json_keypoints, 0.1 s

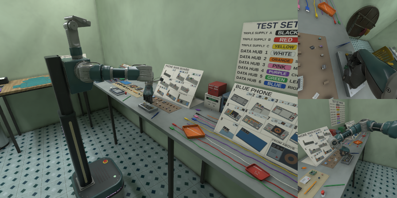R 473 -231 33, -1 -6 -100, -66 -75 5, 3, tips 18 33 106, 18 59 108, 6 43 71, -10 41 63, -21 39 57. Base. Camera -192 -1189 565, 51 76 -39, 82 -58 -5
{"arm": {"points": [474.1, -224.4, 153.1, 480.3, -222.5, 32.7, 465.1, -239.6, 33.8], "thumb": [17.6, 33.2, 106.2], "index": [18.2, 59.2, 107.8], "middle": [6.3, 43.1, 70.8], "ring": [-9.5, 41.1, 63.1], "little": [-21.0, 39.4, 57.2]}, "base": [0.0, 0.0, 0.000]}

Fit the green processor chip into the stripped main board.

{"arm": {"points": [462.7, -218.2, 152.3, 468.7, -217.2, 32.0, 450.0, -229.2, 33.0], "thumb": [17.5, 33.8, 105.6], "index": [18.2, 57.8, 107.1], "middle": [6.2, 43.2, 71.1], "ring": [-9.5, 41.1, 62.7], "little": [-21.1, 39.4, 56.8]}, "base": [0.0, -0.1, 0.000]}
